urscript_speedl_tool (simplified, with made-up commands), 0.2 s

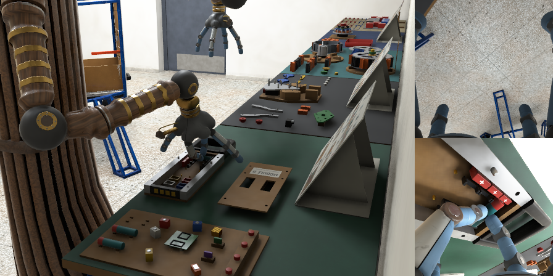R -27 592 1434, 15 93 35, 35 -38 86, 3, tips 0 -6 177, 134 0 167, 0 17 177, -134 0 167. L 52 403 2316, 0 100 0, -35 0 -94, 195, tips 0 110 179, 110 0 179, 0 -110 179, -110 0 179. Base. Camera 619, 0 35 94, 100 1 0

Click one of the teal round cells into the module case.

right: speedl(in_tool([0.002, -0.004, 0.003, 0.00, 0.00, 0.00]), a=5)
right: rq_move(255)
right: set_thumb([0.000, 0.000, 0.000])
right: set_index([-0.012, 0.000, 0.006])
right: set_middle([0.000, 0.000, 0.000])
right: set_ring([0.012, 0.000, 0.006])
left: speedl(in_tool([0.000, 0.000, 0.000, 0.00, 0.00, 0.00]), a=5)
left: rq_move(0)
left: set_thumb([0.000, 0.000, 0.000])
left: set_index([0.000, 0.000, 0.000])
left: set_middle([0.000, 0.000, 0.000])
left: set_ring([0.000, 0.000, 0.000])
set_base([0.000, 0.000, 0.00])
